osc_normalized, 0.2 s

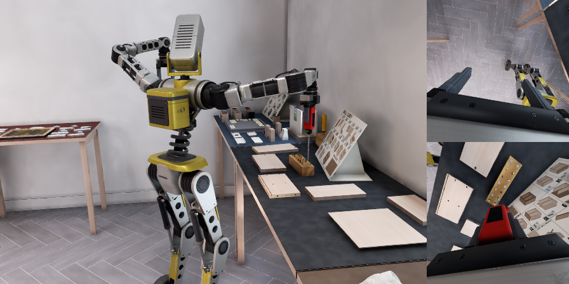R 470 -387 1068, -1 -1 -100, 100 7 -1, 42. L 292 447 1237, 0 0 -100, 0 -100 0, 110. Base. Camera -1108 -1291 1432, 69 68 -25, 69 -72 -3

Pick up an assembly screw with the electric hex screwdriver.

[-0.005, 0.000, 0.087, 0.000, 0.000, 0.000, 0.42, 0.000, 0.000, 0.000, 0.000, 0.000, 0.000, -1.00, 0.000, 0.000, 0.000]
